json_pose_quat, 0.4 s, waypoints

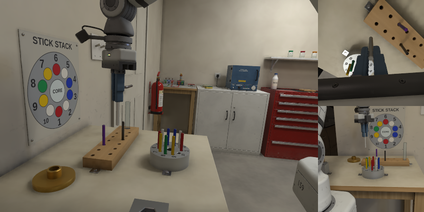R 635 -22 199, 1 0 -100, 78 -62 1, 8. Camera 398 442 283, 25 -95 -20, -96 -26 5
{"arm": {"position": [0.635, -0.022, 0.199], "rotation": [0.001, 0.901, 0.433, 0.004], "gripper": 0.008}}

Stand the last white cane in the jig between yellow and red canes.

{"arm": {"position": [0.482, -0.077, 0.189], "rotation": [0.000, 0.891, 0.454, 0.000], "gripper": 0.000}}
